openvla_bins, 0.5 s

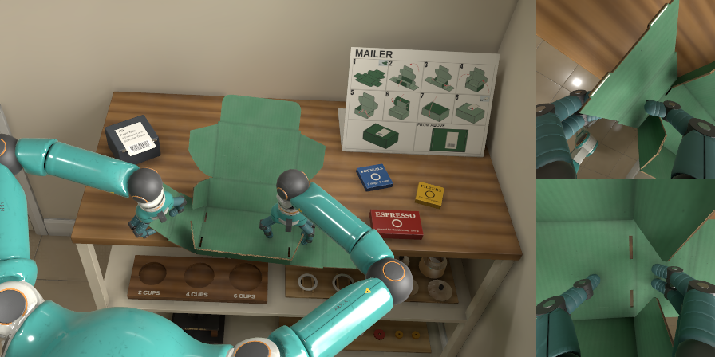R 48 145 1513, -3 56 83, 100 7 -2, 71, tips 0 -44 144, 12 43 145, -12 44 146. L -259 105 1448, -2 39 92, 83 -51 23, 46, tips 0 32 129, 12 -31 131, -12 -31 131. Base. Camera 1234, 4 -67 -74

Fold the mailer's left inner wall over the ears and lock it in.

128 128 128 128 128 128 113 128 129 128 128 128 128 128 126 127 149 121 114 111 157 191 92 128 128 128 128 128 128 128 128 127 128 128 128
